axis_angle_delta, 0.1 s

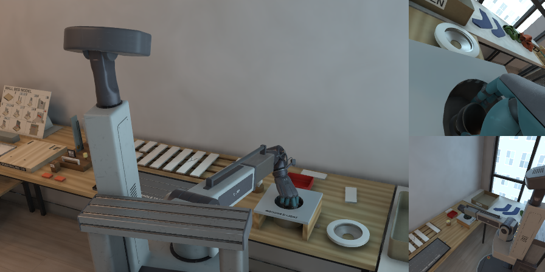R 596 -247 71, 5 5 -100, -79 -62 -7, 42, tips 16 17 122, 24 74 123, 6 75 123, -8 29 70, -16 30 61. Base. Camera -1056 -376 1196, 87 25 -43, 25 -97 -6

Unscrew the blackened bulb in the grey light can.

position: 0.1 0.0 0.0; rotation: 0.00 -0.02 1.00 28.0; gripper: 2.8; thumb: 0.1 2.9 -0.9; index: -0.2 -1.8 -0.4; middle: 0.0 -1.6 -0.5; ring: 0.0 -0.1 -0.4; little: 0.0 0.0 -0.1
base: 0.0 0.0 0.0
